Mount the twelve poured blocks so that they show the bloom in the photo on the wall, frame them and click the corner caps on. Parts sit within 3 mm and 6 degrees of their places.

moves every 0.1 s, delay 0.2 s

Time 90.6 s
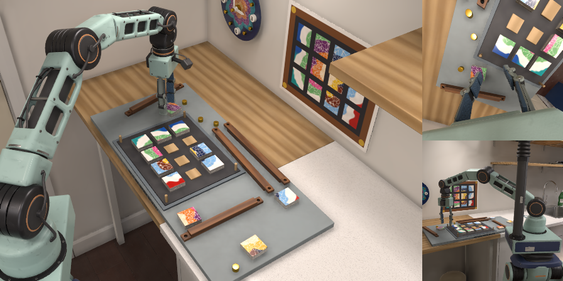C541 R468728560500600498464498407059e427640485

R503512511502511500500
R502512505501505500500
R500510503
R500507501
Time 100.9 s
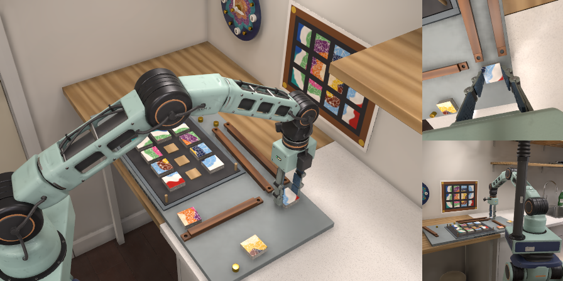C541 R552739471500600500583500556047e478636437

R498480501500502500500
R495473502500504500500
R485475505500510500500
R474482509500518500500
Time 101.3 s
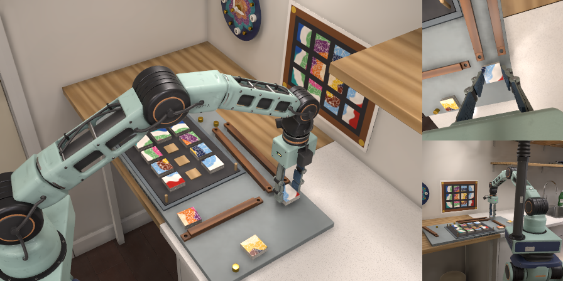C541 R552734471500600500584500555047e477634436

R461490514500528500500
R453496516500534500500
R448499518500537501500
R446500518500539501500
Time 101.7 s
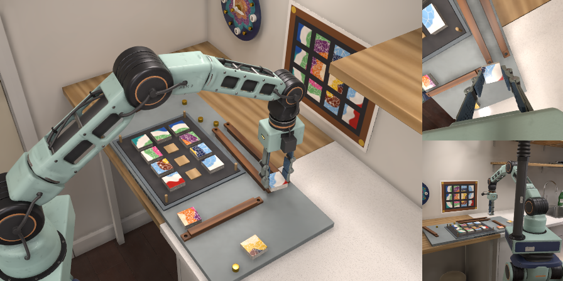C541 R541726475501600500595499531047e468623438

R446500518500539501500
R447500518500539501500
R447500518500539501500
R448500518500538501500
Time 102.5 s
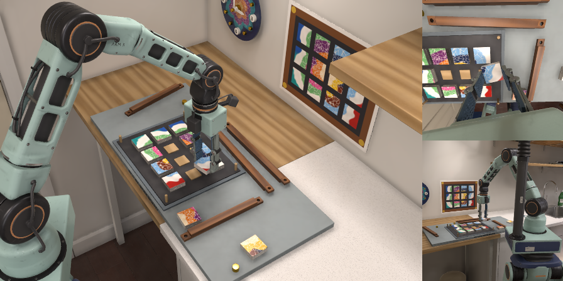C541 R496726491501600500569499427047e439606447

R496518502e500506510
R499513501e503505506
R500508500e503503503
R500505500e502501501
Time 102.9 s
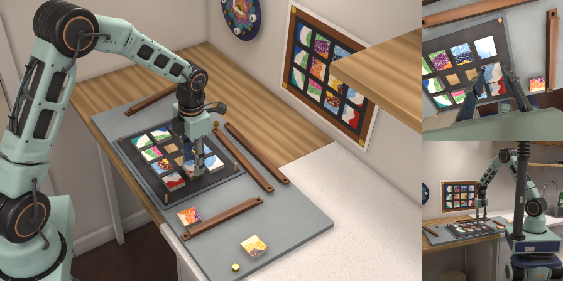C541 R489732494500600499554499416047e436607451

Re501500500
hold
hold
R500503499501500501500
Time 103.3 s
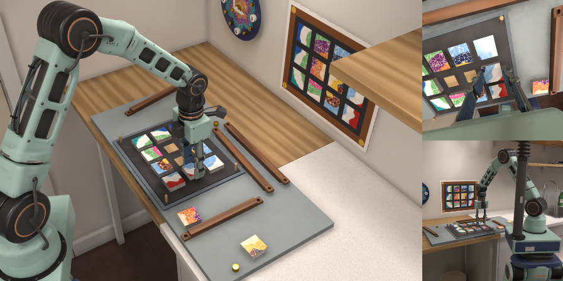C541 R489735494500600499555499416047e437607452

R500507499
R500508500
R500506500
hold
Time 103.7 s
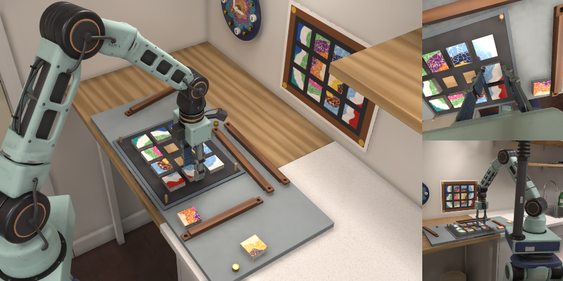C541 R489736494499600500555500416047e438608452

R500502500
hold
hold
R500500500
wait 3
R500500500500500500510
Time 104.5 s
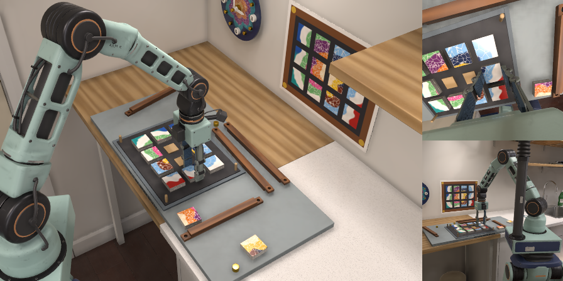C541 R489737494499600500555500416047e438608452

R500500500500500500504
hold
hold
R500498500
R500494500
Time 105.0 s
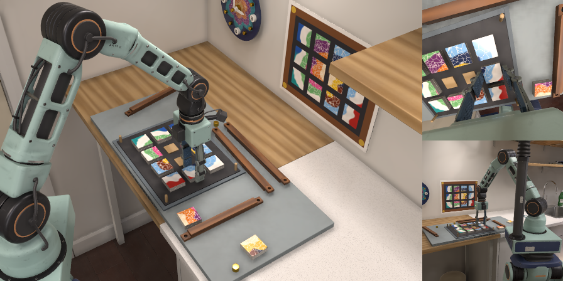C541 R489737494499600500555500416051e438608452

R501489498
R503484495
R507485489
R514491478
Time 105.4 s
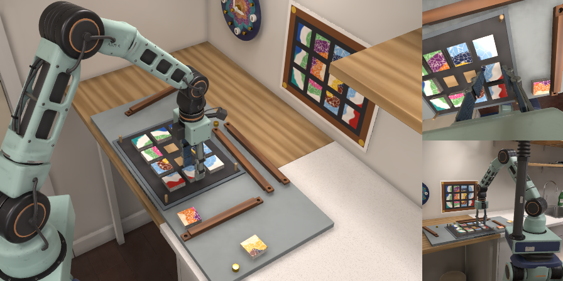C541 R489735493499600500555500416051e437607451

R521497468500499500508
R526500458
R529500453500499500500
R531500452
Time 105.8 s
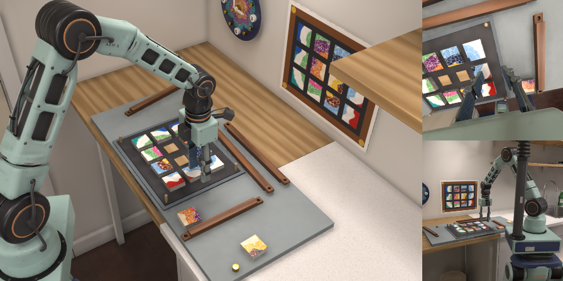C541 R495730485500600500555500417051e438605445

R531500452499499500500
R530500451
R530500452500499499500
R530500452500499499500
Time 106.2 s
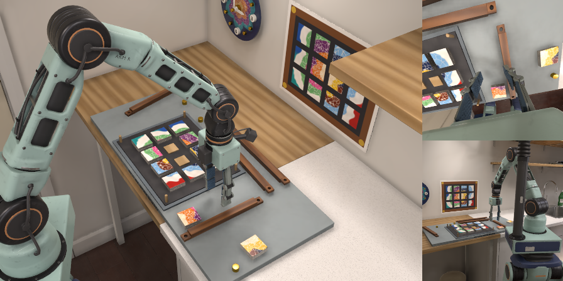C541 R507730463499600500556501417059e445604437

R529500454
R526500459499499500500
R521501466e513506492
R514503477e509505496
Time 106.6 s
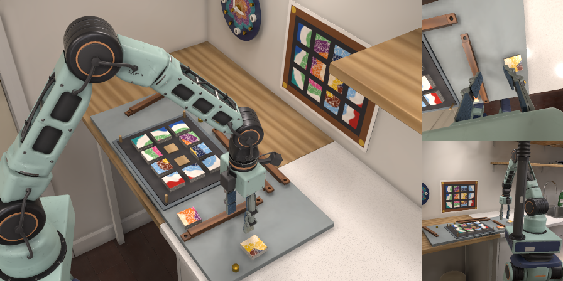C541 R520730442500600500557501418059e452606430

R508506488e506504498
R503508496e505504500
R501508499e503503502
R500505500
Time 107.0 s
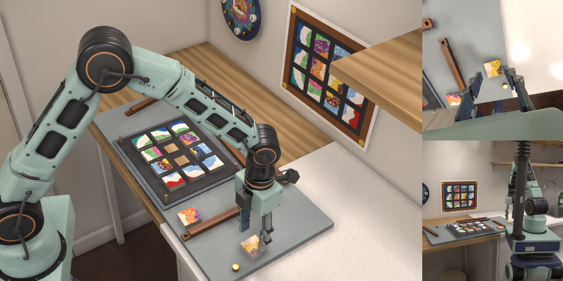C541 R527732431499600500558501419059e457608427

hold
hold
R500505500500499500500
R500511500
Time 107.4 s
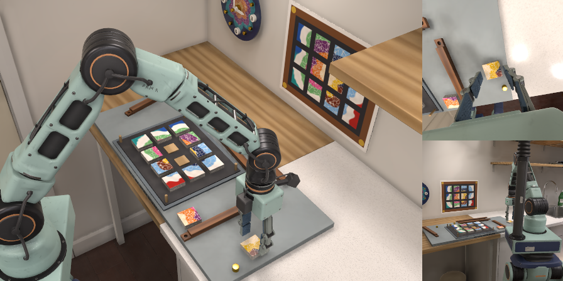C541 R527734431499600500558500419059e458609427

R500512500
R500509500
R500506500
R500504500500500499484
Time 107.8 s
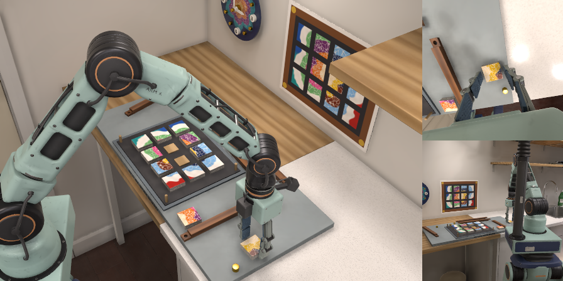C541 R527738431499600500559500419059e460611427

hold
hold
hold
hold
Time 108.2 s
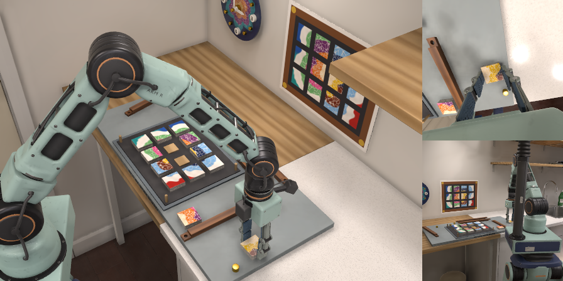C541 R527739431500600500559500419047e460611428

R500500500500500500493
R500499500500500500504
R500494500
R500487501
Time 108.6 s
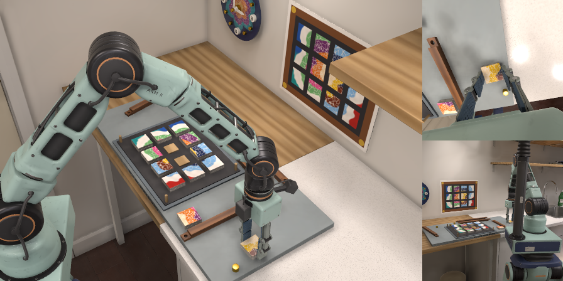C541 R527739431500600500559500419047e460611428

R499478503
R496472506
R489475516
R481483529500501501500
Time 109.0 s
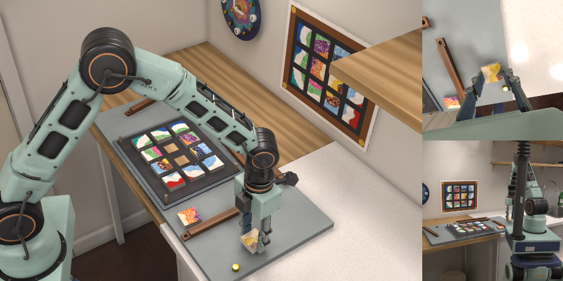C541 R527732432500600500559500419047e458609427

R475492541
R470498548500501501500
R468500551
R467501551500501500500
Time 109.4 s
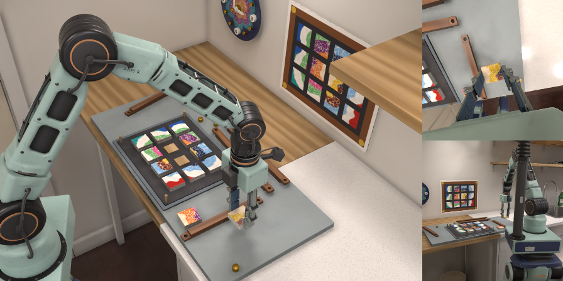C541 R518726446500600500558500418047e449604430

R467500551
R467500552501501500500
R468500552
R468500551501501501500e486503521
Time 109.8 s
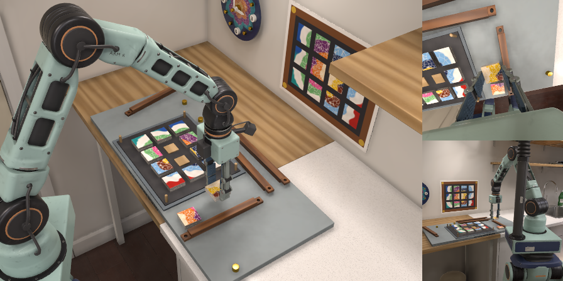C541 R504726469500600499557499418047e442602437

R467500551
R468500551500501500500
R471501546
R475503539
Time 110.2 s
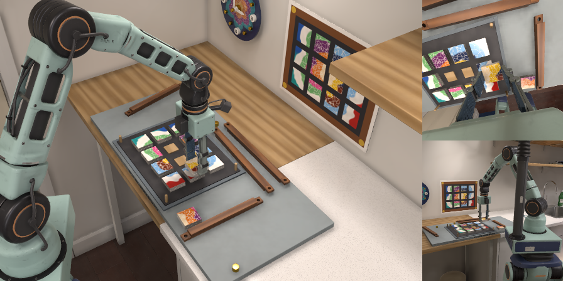C541 R490726492500600500555500417047e435603446

R483510526
R491516514
R497517506
R499514502
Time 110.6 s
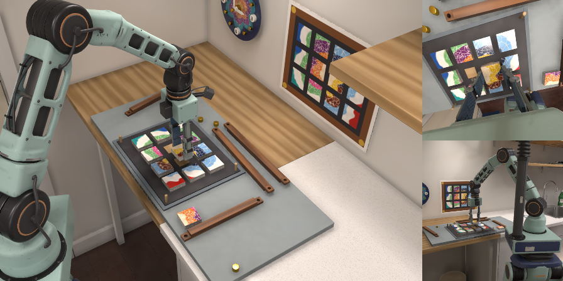C541 R481729506500600499555499416047e432607454

R500509500
R500505499
hold
hold
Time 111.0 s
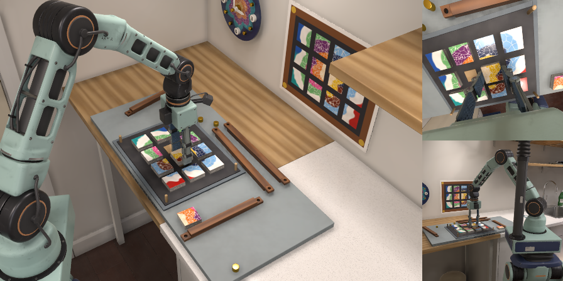C541 R480734507500600500555500416047e433609456

hold
R501504500500501500500
R501509500
R501509500
R500506500
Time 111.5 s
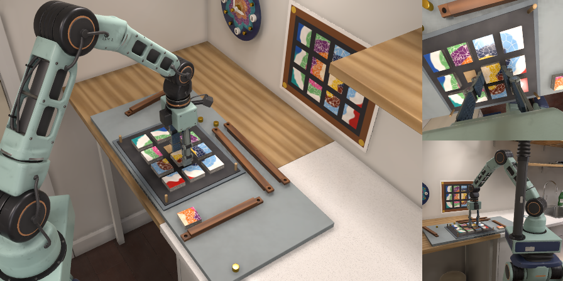C541 R480736507500600500554500416047e434610457

hold
hold
R500500500
hold
hold
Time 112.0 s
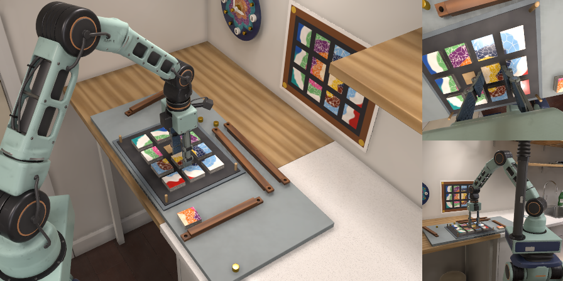C541 R480737507500600500554500416047e434611458

hold
R500500500500500500510
R500500500500500500504
hold
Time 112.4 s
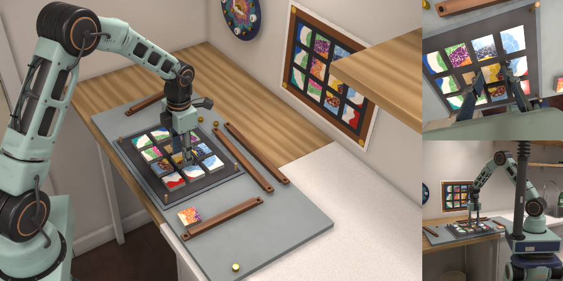C541 R480737507500600500554500416047e434611458

hold
R500498500
R500493500
R500486498500502500500
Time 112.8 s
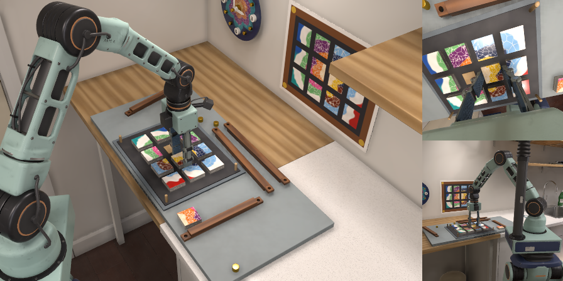C541 R480737507500600500554500416051e434611458

R501479493500506500500
R502479484500514500500
R504486470500526500500
R506494459500537500508
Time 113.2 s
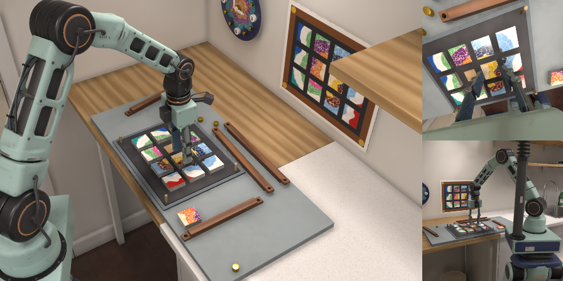C541 R481730505500600500548500412051e433608455

R507499449500546500500
R508500444500550500500
R509500442500551500500
R508500443499551501500
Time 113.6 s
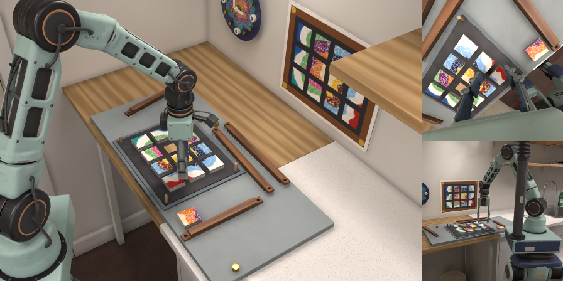C541 R483728486500600500490500400059e429602447

R507500447499547501500
R507502455499541500500
R505508468499529500500
R503513481499517500500
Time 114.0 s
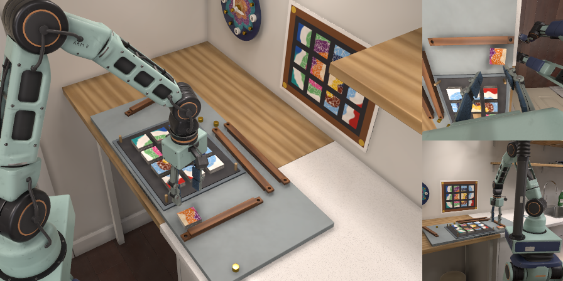C541 R486728461500600500426500433059e427597439

R501514492499507500500
R500511498e504505510
hold
R500502500
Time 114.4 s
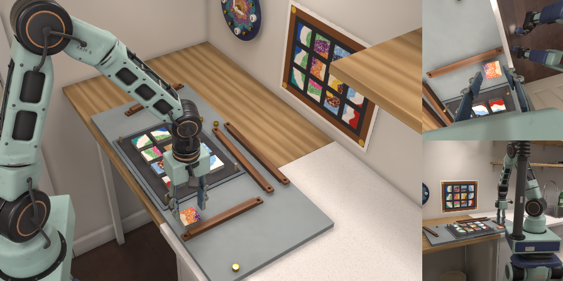C541 R487733454500600500412499452059e429598439

R500500500
hold
hold
R500506500
R500511500501501500500
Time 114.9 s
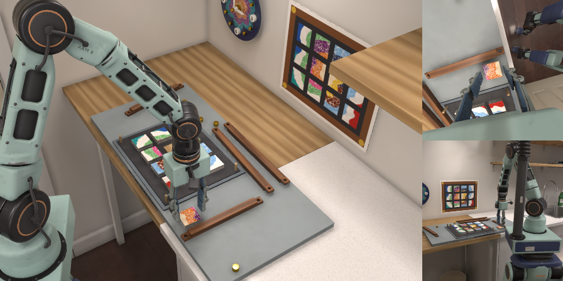C541 R487734454500600499413499451059e429599441

R500512500
R500509500500500500500
R500506500
R501503500500500500484
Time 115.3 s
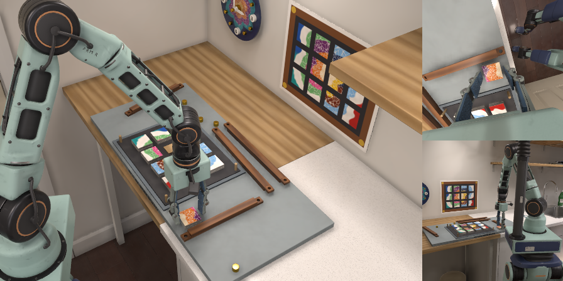C541 R487737454500600500412500452059e431600442

hold
R500500500
hold
R500500500500500500493
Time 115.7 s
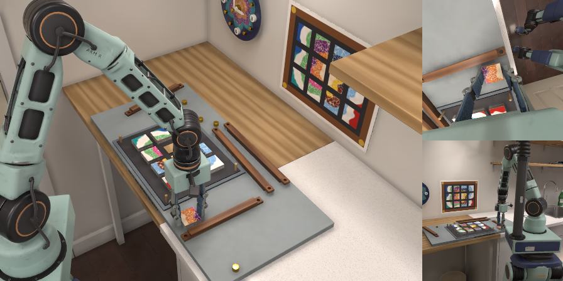C541 R487739454499600500412499452047e432601443

hold
R500499500
R500495500
R500489500
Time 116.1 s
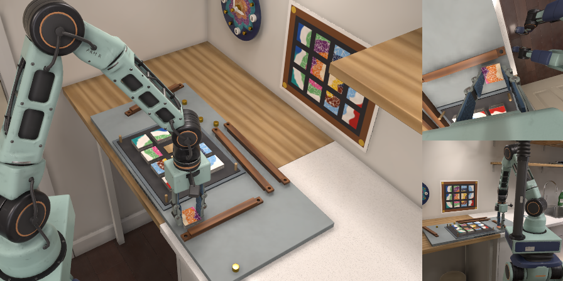C541 R487739454499600500412499452047e432601443

R499480502500498500500
R498473506500496500500
R496475516500489500500
R494482527500480500500
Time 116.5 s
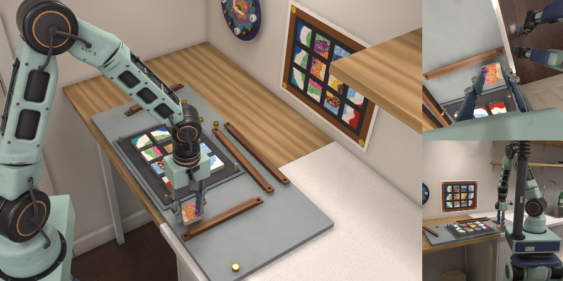C541 R487734455500600500413500451047e429599441

R491491540499472500500
R488497550500465500500
R486500555500461500500
R486500556501460500500
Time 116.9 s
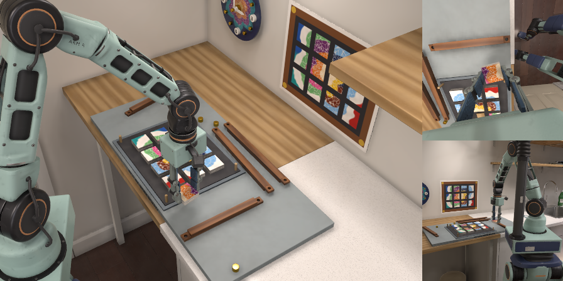C541 R485726466500600500430500429047e425597439

R486500555501461500500
R486500555501461500500
R487500555501461500500e502514523
R487500554501462500500
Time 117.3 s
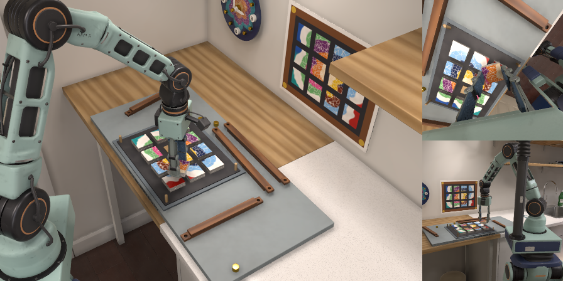C541 R479726490500600499482499402047e426601447

R488501548501466500500
R491504538501473500500
R495511524501482500500
R497517512500491500500
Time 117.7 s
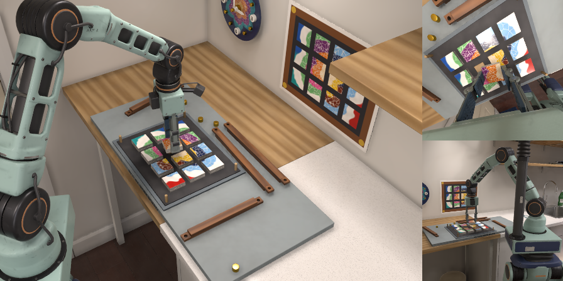C541 R473726514500600499538499408047e427607457

R499516505501497500500
R500513501501499500500
R500508499
R500505500
